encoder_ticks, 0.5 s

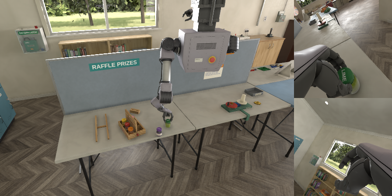R joints 66 -7 98 45 -82 -4, 645 -37 1632, 41 68 -61, 48 40 78, 15, tips 15 25 124, 22 68 126, 5 43 74, -11 40 66, -27 38 59. L joints -36 5 101 46 -70 -87, 82 184 827, -20 -5 -98, -25 97 0, 37, tips 15 -20 124, 23 -72 125, 5 -72 125, -11 -40 63, -27 -37 57. Torso joints 685. Base. Camera -1132 416 1789, 86 -3 -50, -5 -100 -2
2794,1966,3168,2565,1115,2000,15,15,25,124,22,68,126,5,43,74,-11,40,66,-27,38,59,1634,2106,3195,2572,1250,1057,37,15,-20,124,23,-72,125,5,-72,125,-11,-40,63,-27,-37,57,685,0,0,2048

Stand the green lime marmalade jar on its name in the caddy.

2794,1966,3168,2565,1115,2000,16,15,25,124,23,68,126,5,43,73,-12,40,66,-27,38,59,1605,2169,3298,2599,1176,1079,22,16,-37,120,22,-63,123,5,-65,123,-11,-40,58,-27,-37,54,685,0,0,2048
